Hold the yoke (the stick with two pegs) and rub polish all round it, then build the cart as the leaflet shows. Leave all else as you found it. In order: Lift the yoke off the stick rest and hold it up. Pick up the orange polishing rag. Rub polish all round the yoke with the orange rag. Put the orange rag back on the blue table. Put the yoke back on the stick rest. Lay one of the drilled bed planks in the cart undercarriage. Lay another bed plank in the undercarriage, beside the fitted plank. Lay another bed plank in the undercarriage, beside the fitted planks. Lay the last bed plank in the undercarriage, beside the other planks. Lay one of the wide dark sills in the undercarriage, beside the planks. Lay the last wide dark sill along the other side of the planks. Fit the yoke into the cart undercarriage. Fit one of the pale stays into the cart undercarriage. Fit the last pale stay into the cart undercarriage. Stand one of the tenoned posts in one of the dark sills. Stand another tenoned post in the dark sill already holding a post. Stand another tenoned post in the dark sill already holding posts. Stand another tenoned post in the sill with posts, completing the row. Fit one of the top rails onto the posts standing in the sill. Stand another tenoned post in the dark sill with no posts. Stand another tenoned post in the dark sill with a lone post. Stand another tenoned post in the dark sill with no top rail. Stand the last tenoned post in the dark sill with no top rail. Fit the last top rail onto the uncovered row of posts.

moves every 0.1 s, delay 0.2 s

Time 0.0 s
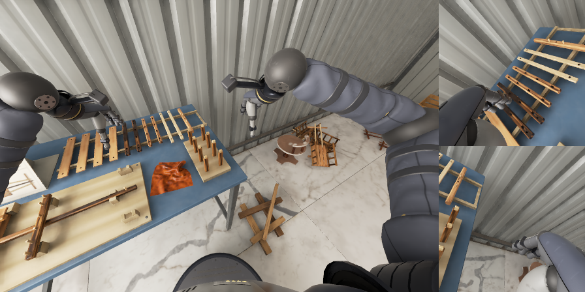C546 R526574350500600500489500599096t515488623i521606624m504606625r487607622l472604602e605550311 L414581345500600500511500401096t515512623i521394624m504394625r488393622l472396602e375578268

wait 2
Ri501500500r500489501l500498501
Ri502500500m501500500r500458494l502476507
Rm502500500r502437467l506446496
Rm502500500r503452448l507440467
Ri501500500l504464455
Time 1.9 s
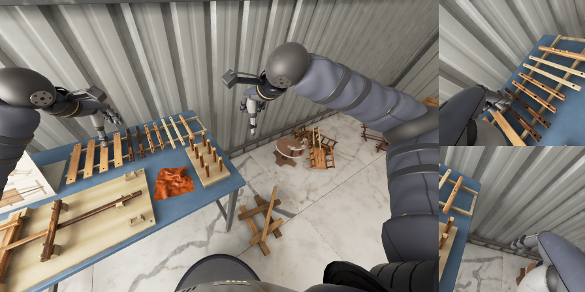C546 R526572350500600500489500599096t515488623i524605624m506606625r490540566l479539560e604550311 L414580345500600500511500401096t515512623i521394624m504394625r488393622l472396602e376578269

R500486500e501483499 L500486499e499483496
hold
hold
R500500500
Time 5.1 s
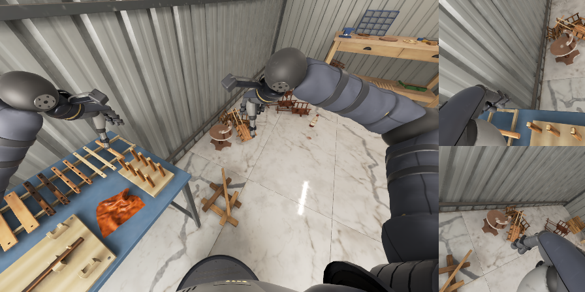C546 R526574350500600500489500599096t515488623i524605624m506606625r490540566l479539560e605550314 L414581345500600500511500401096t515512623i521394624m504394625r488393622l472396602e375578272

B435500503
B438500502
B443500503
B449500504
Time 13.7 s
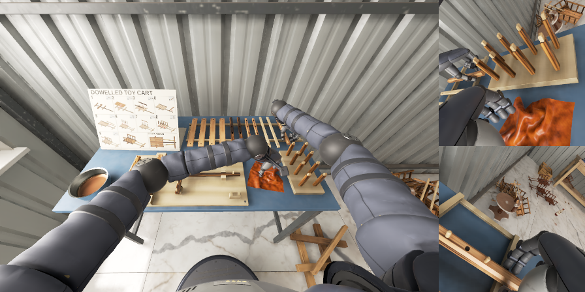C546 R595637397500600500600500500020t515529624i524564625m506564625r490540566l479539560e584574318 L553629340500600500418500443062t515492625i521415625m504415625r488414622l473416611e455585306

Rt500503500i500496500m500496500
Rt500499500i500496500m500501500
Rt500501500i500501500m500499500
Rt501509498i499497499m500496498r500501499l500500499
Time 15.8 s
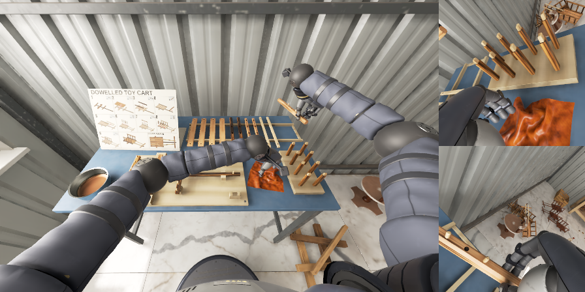C546 R595597389500600500597500525012t515533624i524560625m506560625r490541557l478542551e606558310 L553629340500600500418500443062t515492625i521415625m504415625r488414622l473416611e455585306

L501509500e501497501
L501518500e501497501
L500520500e501501500
L500518500
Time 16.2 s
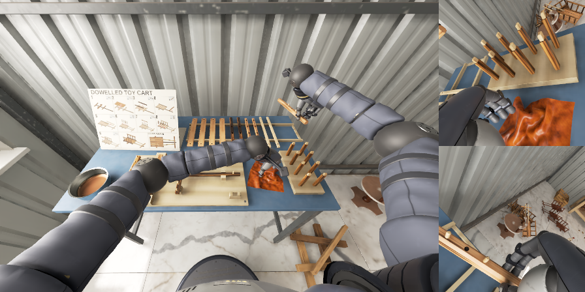C546 R595597389500600500597500525012t515533624i524560625m506560625r490543556l478542551e606558310 L553632340500600500418500443062t515492625i521415625m504415625r488414622l473416611e455585307

L500515500
L500511499
L499507499
hold
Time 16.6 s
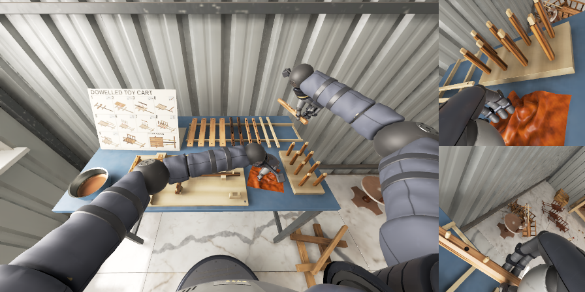C546 R595597389500600500597500525012t515533624i524560625m506560625r490543556l478542551e606558310 L553640340500600500418500443062t515492625i521415625m504415625r488414622l473416611e456587306

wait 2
Lt500497500i500503500m500503500r500503500
Lt500496500i500505500m500505500r500505500l499498499
L500500500t500496500i500505500m500505500r500505500l499498499
Lt500496500i500505500m500505500r500505500l499497498
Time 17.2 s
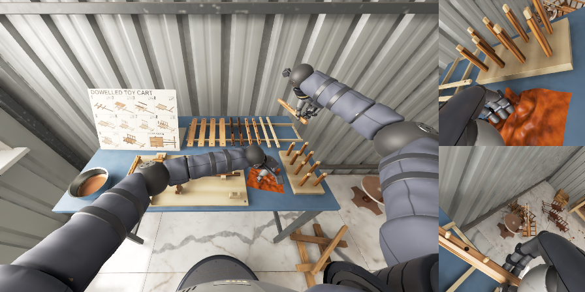C546 R595597389500600500597500525012t515533624i524560625m506560625r490543556l478542551e605558310 L553641340500600500418500443057t515490625i521418625m504417625r488417622l473417611e455587305

Lt500496500i500505500m500505500r500505500l499497498
Lt500496500i500505500m500505500r500505500l499496498
L500501500t500496500i500505500m500505500r500505500l499492498
Lt500496500i500505500m500505500r500505500
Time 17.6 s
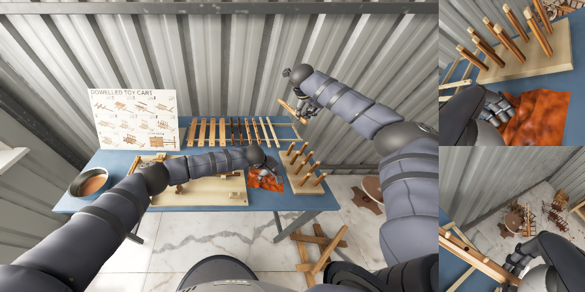C546 R595597389500600500597500525012t515533624i524560625m506560625r490543556l478542551e606558310 L553641340500600500418500443048t515486625i521423625m504423625r488423622l473418611e456587305

Lt500495500i500505500m500505500r500505500
Lt500495500i500505500m500505500r500505500
L500500500t500495500i500505500m500505500r500505500
Lt500495500i500506500m500505500r500505500
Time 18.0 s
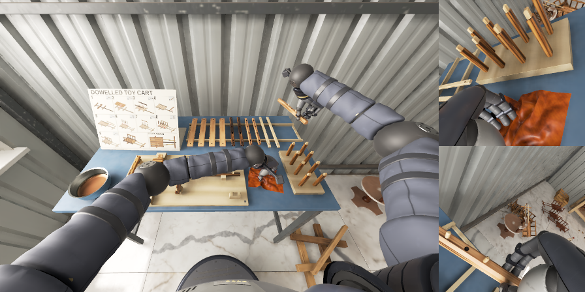C546 R595597389500600500597500525012t515533624i524560625m506560625r490543556l478542551e606558310 L553641340500600500418500443036t515480625i521429626m504430625r488430622l472410609e456587305

Lt500495500i500506500m500505500r500505500
Lt500495500i500506500m500505500r500505500
Lt500494500i500506500m500505500r500505500
Lt500494500i500506500m500505500r500505500
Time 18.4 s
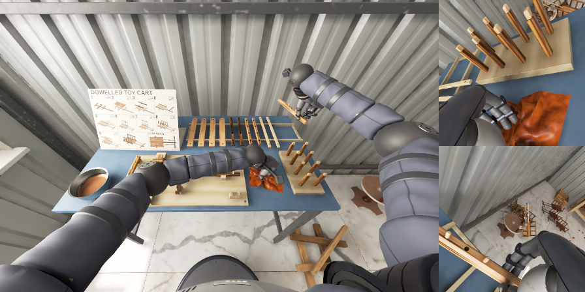C546 R595597389500600500597500525012t515533624i524560625m506560625r490543556l478542551e605558310 L554641340500600500418500443025t515475625i521436626m504436625r488435622l472410609e456587305

Lt500494500i500506500m500505500r500505500
Lt500494500i500506500m500505500r500505500
Lt500494500i500507500m500505500r500505500
Lt500494499i500507499m500506499r500505500
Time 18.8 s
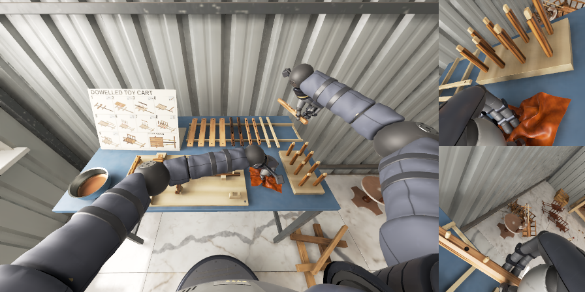C546 R595597389500600500597500525012t515533624i524560625m506560625r490543556l478542551e606558310 L554641340500600500418500443011t515468625i521443626m504442626r488442622l472410609e456587305

Lt500494499i500508498m500506499r500506500
Lt500495500m500505500r500506500
Lm500504501r500506500
Lt500495498m500501499
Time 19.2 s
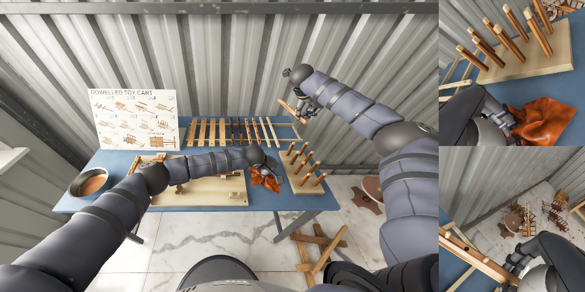C546 R595597389500600500597500525012t515533624i524560625m506560625r490543556l478542551e606558310 L554641340500600500418500443000t515464625i521449626m504449625r488449622l472410609e456587305

Lt501482493i498512495m500505497
Rt501520492 Lt503472488i498518493m500508496l500501500
Lt503469486i498519491m501509496
Ll500501500
